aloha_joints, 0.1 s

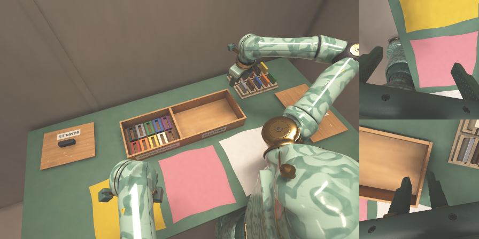R joints 71 141 -64 126 132 -88 56, 200 -569 191, 10 -13 -99, -65 -76 3, 26. L joints 133 4 -102 81 156 -105 106, 474 -32 256, 0 0 -100, 0 -100 0, 110. Torso joints 248. Base. Camera 356 78 870, 8 -54 -84, -99 -9 -4
[2.324, 0.073, -1.776, 1.408, 2.720, -1.840, 1.843, 1.00, 1.239, 2.463, -1.118, 2.195, 2.299, -1.530, 0.973, 0.23, 0.248, 0.000, 0.000, 0.000]

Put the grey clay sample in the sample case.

[2.326, 0.073, -1.777, 1.407, 2.721, -1.842, 1.843, 1.00, 1.278, 2.493, -1.220, 2.137, 2.229, -1.480, 0.988, 0.23, 0.247, 0.000, 0.000, 0.000]
